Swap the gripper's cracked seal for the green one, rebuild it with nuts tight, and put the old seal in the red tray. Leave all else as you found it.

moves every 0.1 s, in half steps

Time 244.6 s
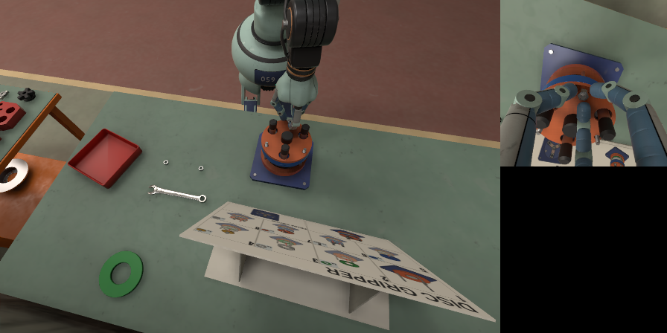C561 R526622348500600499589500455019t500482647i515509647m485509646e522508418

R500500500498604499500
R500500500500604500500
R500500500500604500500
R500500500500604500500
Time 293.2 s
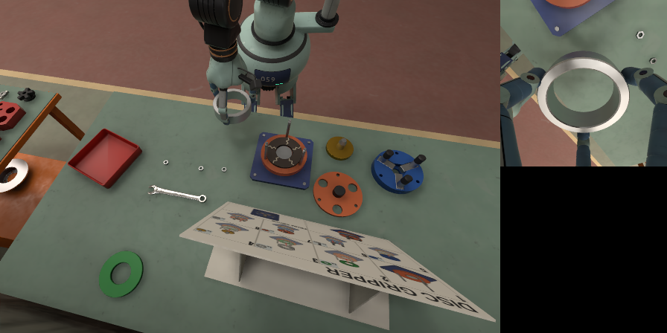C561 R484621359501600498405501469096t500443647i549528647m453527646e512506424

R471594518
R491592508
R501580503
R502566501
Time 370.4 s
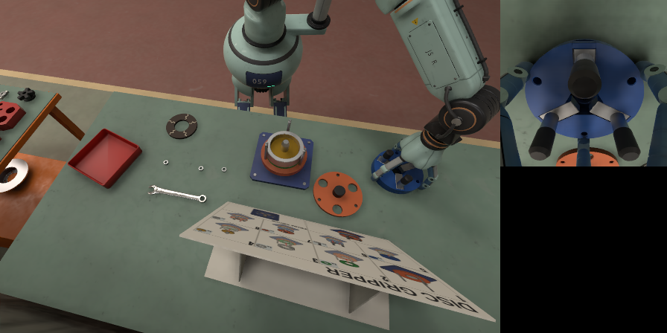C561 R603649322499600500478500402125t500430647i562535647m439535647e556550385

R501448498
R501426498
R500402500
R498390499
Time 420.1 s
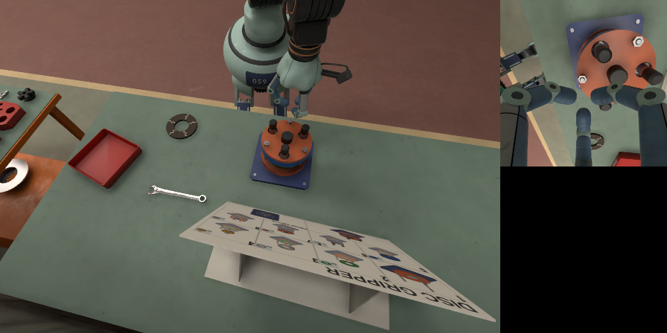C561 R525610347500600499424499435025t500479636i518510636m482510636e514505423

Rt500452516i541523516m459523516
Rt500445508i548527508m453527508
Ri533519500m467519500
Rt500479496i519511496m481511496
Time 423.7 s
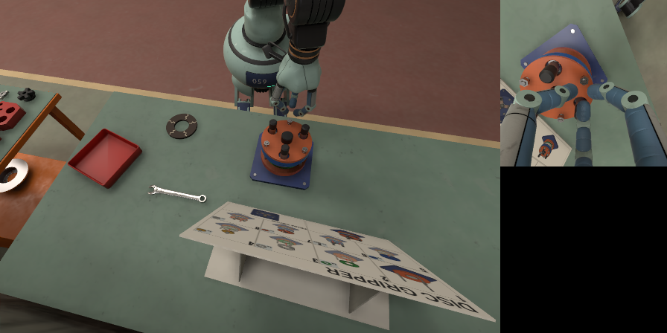C561 R525612347500600499595500532017t500483646i514507646m486508646e515505422

R500500500500444500500
R500502500500444500500
R500502500500446500500i500501500
R500502500500444500500
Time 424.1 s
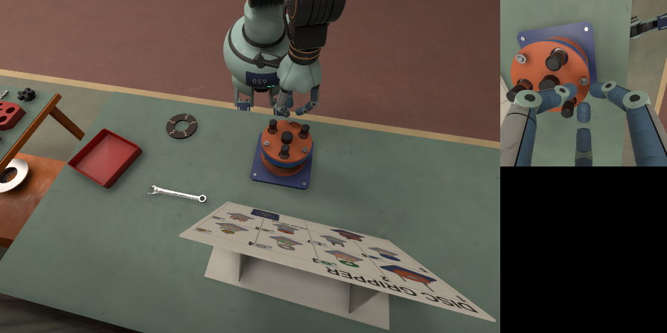C561 R525612347500600499573501568019t500482647i515508647m485509647e515505422

R500500500500444500500
R500500500500444500500
R500502500500444500500
R500502500501446498500
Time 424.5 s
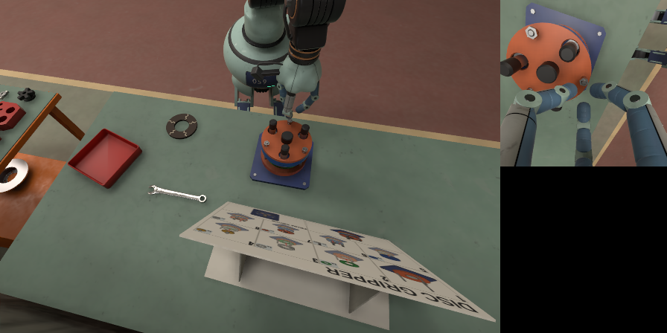C561 R526612347500600499538501592019t500482647i515509647m485509647e515505422

R500502500501446498500
R500502500500450500500
R500502500500458500500
R500502500500476500500
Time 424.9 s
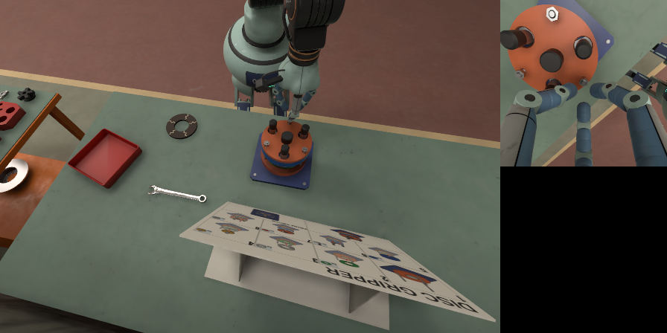C561 R526613347500600500505500600019t500482647i515509647m485509647e515505421

hold
hold
R500504500
R500526500
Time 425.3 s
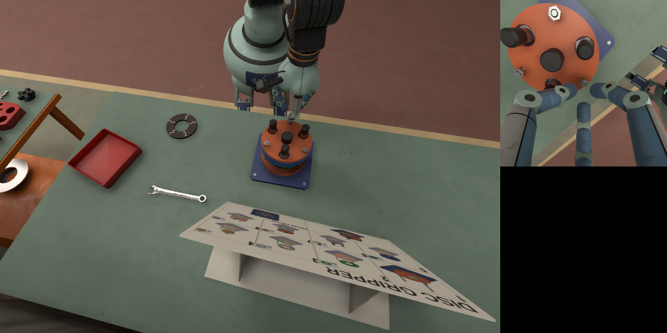C561 R525614347500600499504501600019t500482647i515509647m485509647e515506421

R500546500
R500546500
R500536500
R499520502
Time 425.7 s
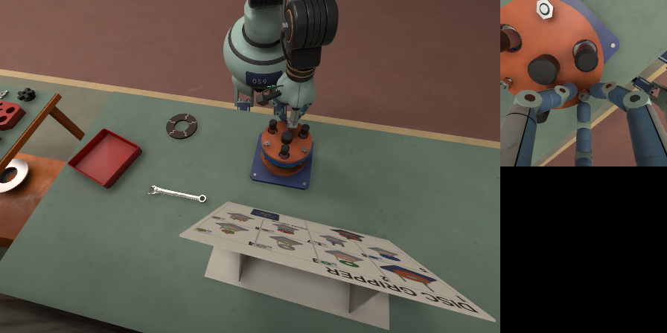C561 R525623347500600500504500600019t500482647i515509647m485509647e515508416

hold
hold
Rt500505500i496497500m504497500
hold
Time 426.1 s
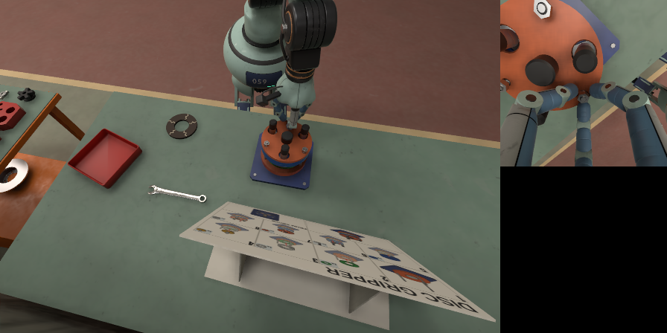C561 R525623347500600499504501600015t500485647i514508647m486508647e515508416

Rt500505500i496497500m505497500
Rt500501500i495497500m505497500
Ri495498500m501499500
Rt500504498i496498497m504497497
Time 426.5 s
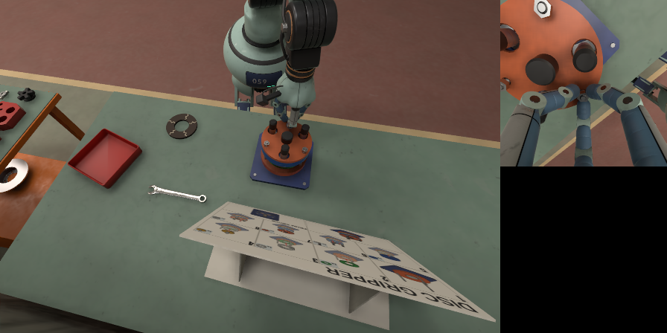C561 R525623347500600499504501600011t500486647i511506648m488507648e515508416

Rt500507496i493497495m507496495
Rt500507497i494497496
R501500498500508500500
R500500500500544500500t500505498
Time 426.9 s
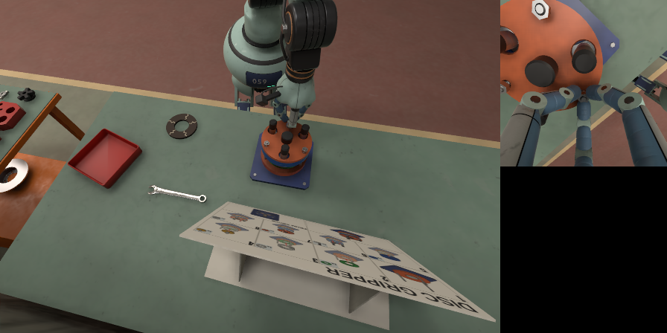C561 R525623347500600500507500600009t500488646i510506646m489507646e515508416

R500500500500582500500
R500500500500602500500
R500500500499604502500
R500500500499604502500
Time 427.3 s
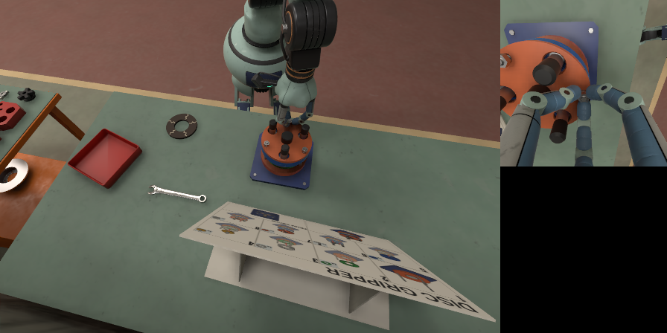C561 R525623347500600499575501566009t500488646i511506647m489507646e515508416

R501500498500602500500
R501500498500604500500
R500500500500604500500
R500500500500606500500i493496496m505494497
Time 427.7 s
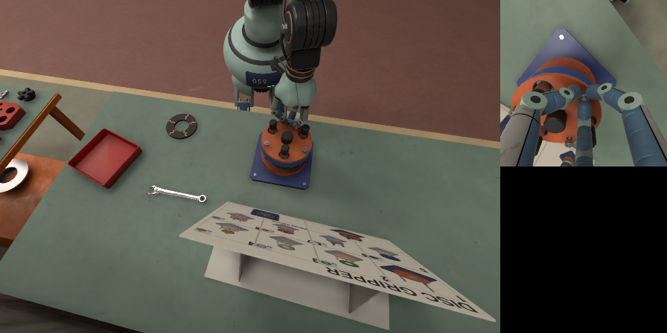C561 R526623348500600499600500494010t500488646i511506647m489507646e515508416

R501500498500604500500
R501500498500604500500
R499500497500606500500i490500496m506495497
R499500497499606502500
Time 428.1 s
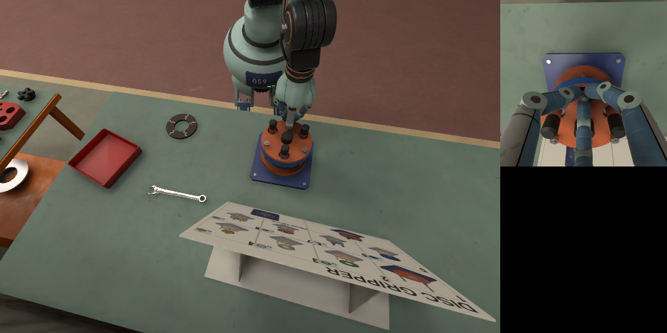C561 R526623347500600499566499425009t500488646i512504646m489507646e515508416

R501500498499604502500
R499500497500604500500
R498500499500604500500
R498500499500604500500
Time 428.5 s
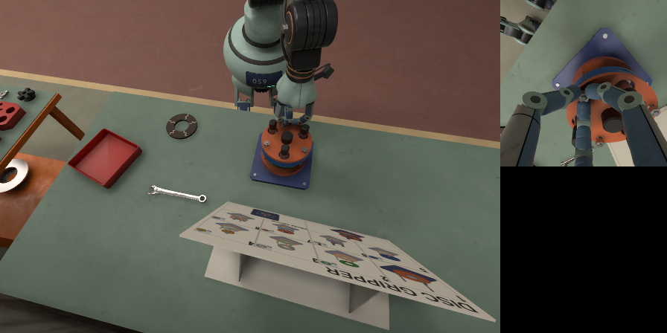C561 R526623347500600500503500400009t500487647i511504646m489507646e515508416

R498500499500602500500
R498500499500604500500
R498500499499604502500
R498500499499604502500
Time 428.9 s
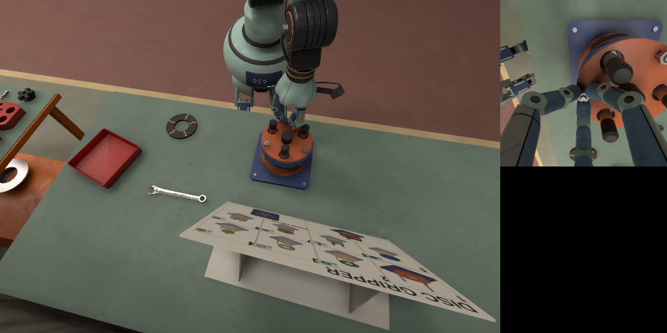C561 R526623347500600499425499434009t500487647i511505646m489506647e515508416

R498500499500604500500i491501497m505495497
R498500499500604500500
R498500499500604500500
R499500502500604500500i493498497m506497497
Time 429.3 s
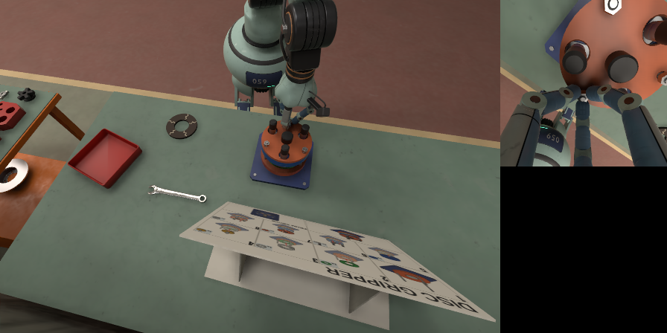C561 R526623347500600500400500506009t500487647i509507646m488505647e515508416

R499500502499604502500
R500500500499604502500
R500500500500604500500
R500500500500606500500
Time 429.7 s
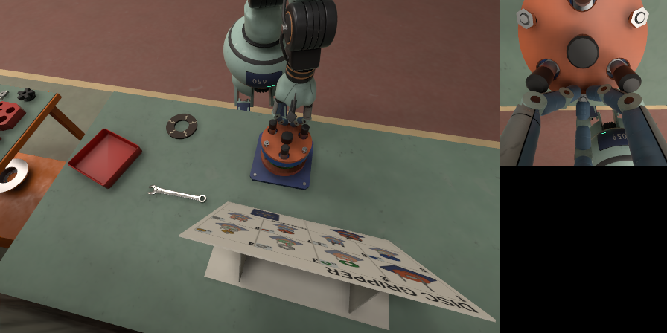C561 R526623347500600499433501575009t500488646i510507646m488506647e515508416

R500500500500596500500t500504498i495497497m505497497
R500500500500562500500t500501499i498499499m502499499
Rt500499500i501501500m499500500
Rt500497500i503502500m497501500
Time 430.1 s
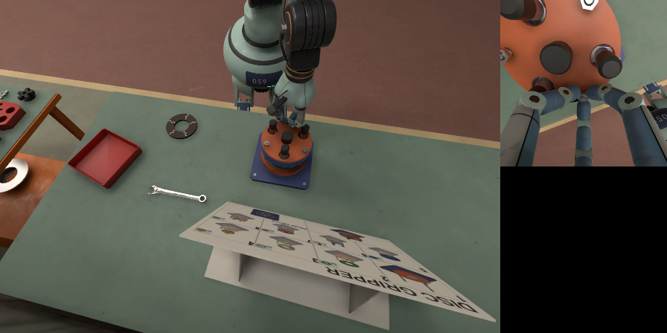C561 R525623347500600499465501594012t500486647i511507647m487507647e515508416

Rt500496500i503503500m496501500
hold
hold
Ri501500500
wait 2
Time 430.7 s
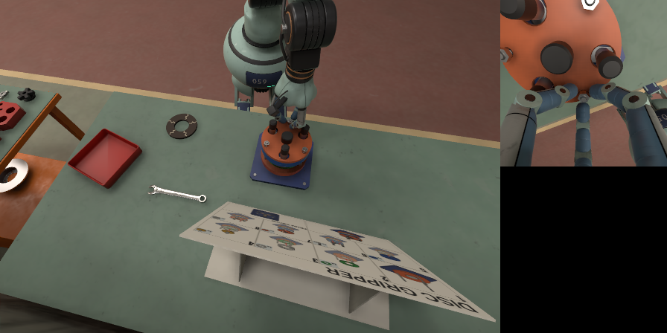C561 R526623347500600499465501594019t500483646i514509646m484508647e515508416

R500498500500458500500
R500496500500414500500
R500496500500398500500i501500500m501500500
R500500500500396500500
